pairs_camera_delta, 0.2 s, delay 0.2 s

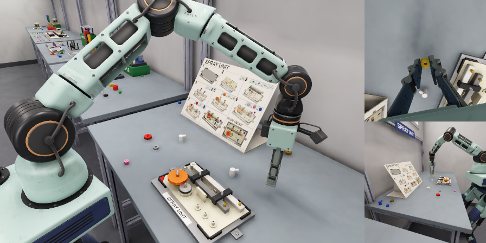R 259 157 665, 1 89 47, -46 42 -79, 19. Base. Camera 525, -1 -88 -47

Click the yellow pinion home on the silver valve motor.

position x=+0 y=-1 z=+1 rotation rx=-0.1 ry=+0.0 rz=+0.0 grip=-19 | base forward=+28 left=+45 turn_left=-3.9
